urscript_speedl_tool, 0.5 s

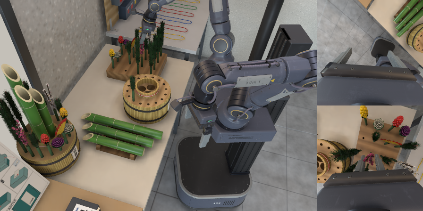R -65 895 1292, -31 95 -1, -5 0 100, 28. L 141 709 541, -3 100 -1, -31 0 95, 110. Base. Camera 1142, 2 74 67, 100 -3 0

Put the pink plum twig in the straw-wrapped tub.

speedl(in_tool([0.039, 0.000, -0.123, 0.00, 0.00, 0.00]), a=5) # right
rq_move(197) # right
speedl(in_tool([0.000, 0.000, 0.000, 0.00, 0.00, 0.00]), a=5) # left
rq_move(0) # left
set_base([0.000, 0.000, 0.000])
